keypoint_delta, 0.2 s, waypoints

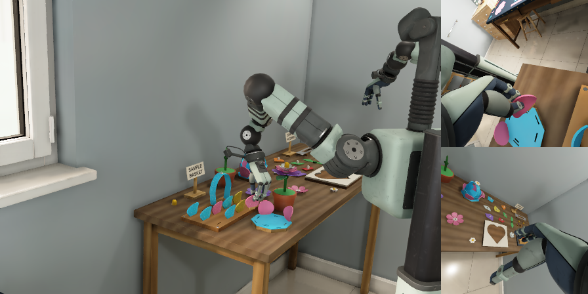R 592 262 1809, 0 100 0, -28 0 96, 81, tips 13 -10 103, 18 89 104, 3 90 105, -11 90 102. L 139 534 1474, -11 98 16, -54 -20 82, 0, tips 12 -34 104, 19 -45 105, 5 -45 105, -9 -34 49. Base. Camera 653, 1 24 97, 100 -5 0

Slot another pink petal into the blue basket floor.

R500500500500500500500500500 L540499496513502503507501499t501487495i499507497m500506497r500499499 B500500500
